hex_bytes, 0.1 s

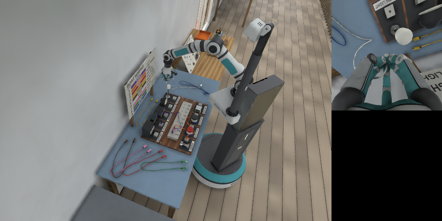R 61 1223 1433, 0 100 -2, -99 0 13, 1, tips 0 -8 144, 8 -2 145, 5 7 144, -5 7 145, -9 -3 145. Base. Camera 2196, 3 76 65, 100 -4 0

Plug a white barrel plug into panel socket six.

800800800800800800CF98008008008008007F38008008008007F37E780D8007F3800800800
